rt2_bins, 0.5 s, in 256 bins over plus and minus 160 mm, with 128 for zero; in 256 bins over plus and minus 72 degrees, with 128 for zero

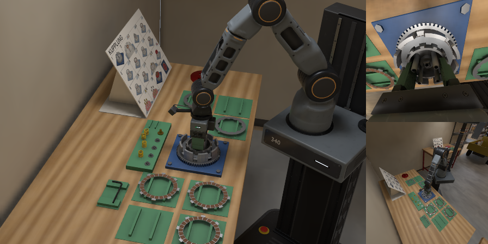R 321 -258 66, -1 1 -100, -87 -50 0, 53. Base. Camera 1421 600 1088, -63 -54 -56, -67 74 4

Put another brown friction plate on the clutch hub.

0 157 152 163 128 129 128 91 128 128 128
